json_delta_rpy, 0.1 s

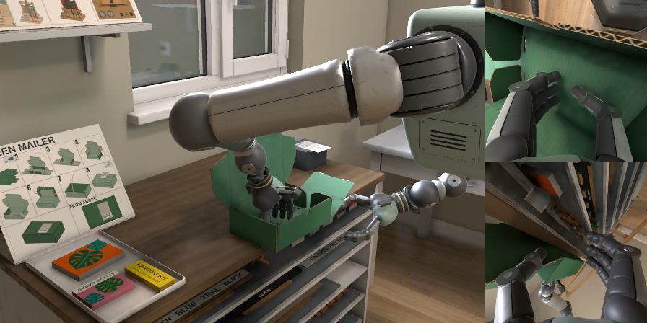R 391 -184 766, 69 65 -33, -66 36 -66, 65, tips 0 -42 145, 23 41 147, 0 41 147, -23 41 147. L 491 -9 806, -1 -49 -87, -15 86 -49, 17, tips 0 17 143, 23 -18 147, 0 -18 146, -23 -17 146. Base. Camera -194 923 1382, 62 -71 -34, -76 -65 -1

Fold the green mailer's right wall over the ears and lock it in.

{"right": {"position": {"x": 0.5, "y": 0.8, "z": 10.8}, "rotation": {"roll": -4.8, "pitch": 0.3, "yaw": 1.4}, "grip": 0.53, "thumb": {"thumb_x": 0.0, "thumb_y": -1.1, "thumb_z": 0.0}}, "left": {"grip": 0.33}}
